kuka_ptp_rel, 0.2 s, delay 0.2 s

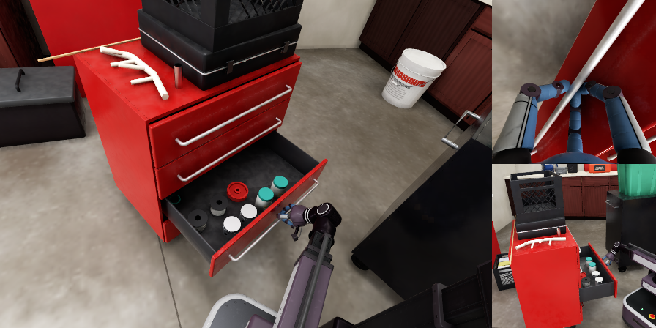R joints 91 13 42 36 -79 -75, 179 -547 406, 58 -21 -79, 74 -27 61, 8, tips 0 -15 144, 8 7 142, -7 7 142. Torso joints 121. Camera 212 128 1371, 17 -66 -73, -90 -40 15

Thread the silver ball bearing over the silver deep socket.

GRIP(43.9)
SET_thumb({thumb_x 0.0, thumb_y 1.8, thumb_z 0.0})
SET_index({index_x -3.0, index_y -1.9, index_z -0.5})
SET_middle({middle_x 3.0, middle_y -1.9, middle_z -0.5})
